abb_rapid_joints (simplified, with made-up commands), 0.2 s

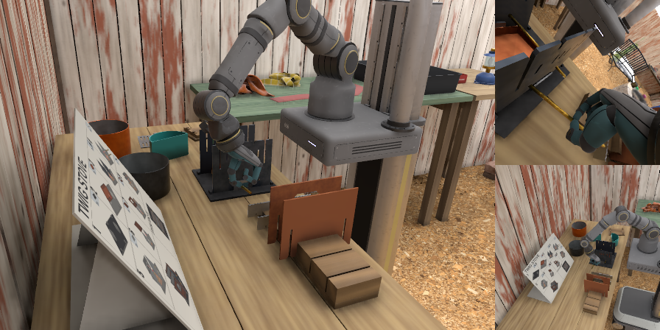R joints -22 49 3 86 15 68 -161, 410 206 56, 18 7 -98, -98 8 -18, 0, tips 15 31 91, 17 43 92, 6 38 52. Torso joints 586. Base. Camera 717 997 497, -34 -85 -41, -93 36 3
MoveAbsJ [-22.5,48.8,3.3,85.7,15.3,68.0,-160.8], v10, fine, tool0;
g_MoveTo 0.0;
Set_thumb [14.9,31.0,90.7];
Set_index [16.5,43.0,92.2];
Set_middle [5.7,38.0,52.4];
Set_torso [585.7];
Set_base [0.0,0.0,0.0];

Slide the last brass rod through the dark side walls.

MoveAbsJ [-22.7,49.4,0.8,87.3,11.9,67.6,-159.7], v150, fine, tool0;
Set_thumb [15.8,40.7,85.6];
Set_index [17.9,32.6,84.9];
Set_middle [5.7,38.0,52.3];
Set_base [-0.1,0.1,0.0];
